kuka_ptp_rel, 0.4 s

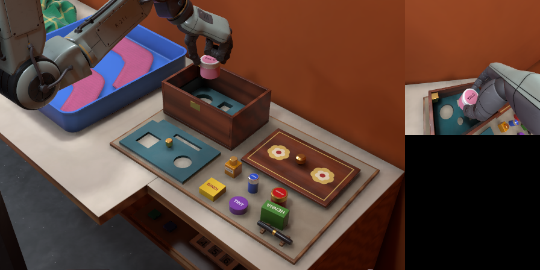R joints -18 -10 117 -20 -74 48, 506 91 185, 9 15 -99, 90 -44 1, 28, tips 19 24 148, 19 88 150, 8 54 76, -13 52 67. Torso joints 834. Camera -92 -892 891, 39 67 -64, 86 -51 0

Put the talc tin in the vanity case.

PTP_REL {A1 -5.22, A2 1.04, A3 -10.50, A4 -3.40, A5 7.19, A6 7.05}
GRIP(12.6)
